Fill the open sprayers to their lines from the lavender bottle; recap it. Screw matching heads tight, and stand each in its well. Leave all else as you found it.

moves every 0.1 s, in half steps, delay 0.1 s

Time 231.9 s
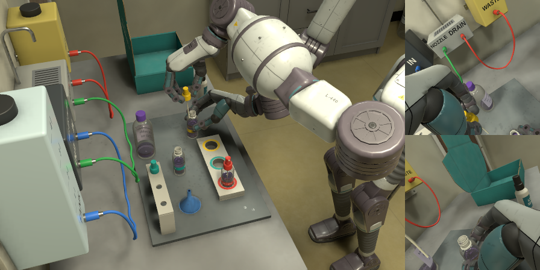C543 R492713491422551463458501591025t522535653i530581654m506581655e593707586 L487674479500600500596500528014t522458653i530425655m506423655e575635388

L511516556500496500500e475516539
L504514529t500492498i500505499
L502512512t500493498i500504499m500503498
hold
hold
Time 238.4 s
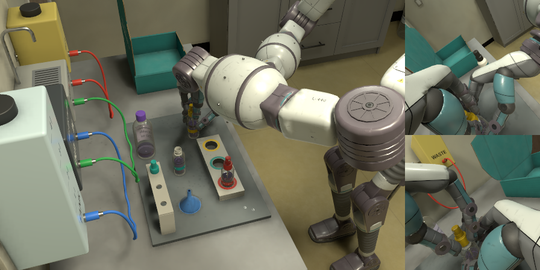C543 R492713492448551431420501561025t523536653i529582654m506581655e586695615 L489699489499600500523500403012t524457653i530425655m505424655e572626386

R496502501500472500500 L500504500500596498500
R495502503500468500500e470452555 L498504500498608498500
R494502503498466500500 L498504502498616498500
R492502503498464500500 L497502504498620500500e426476615
R494500503500472500500 L499502504498594498500
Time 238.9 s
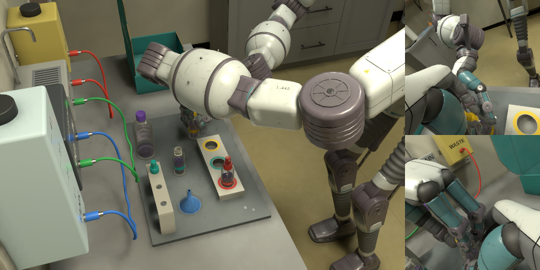C543 R492713492467550420408501538025t523535653i529581654m506580654e579684628 L489699488499600501439500421013t523458653i530425655m506424655e560631405

R496500501500484500500 L499502504498552498500
hold
hold
L502502498498500500500
Lt497492498i499504499
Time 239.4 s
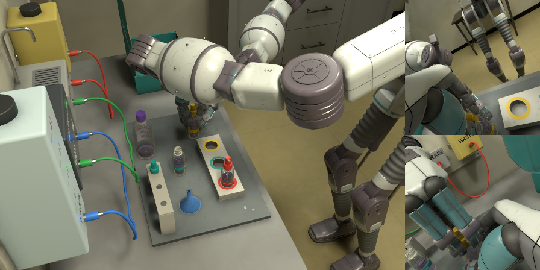C543 R492712492475550417404501529025t522535653i530581654m506581655e575678634 L489699488500600501417501444013t523458653i530425655m506424655e553628417

Lt499496499i500502500m500501500
L502502502500498500500t501500500i501500500m500499500
L502504500500496500500t500501500i500499500
L500504500500494500500t500501500
R500502498500510500500 L500504502500464500500i499498500m500499500
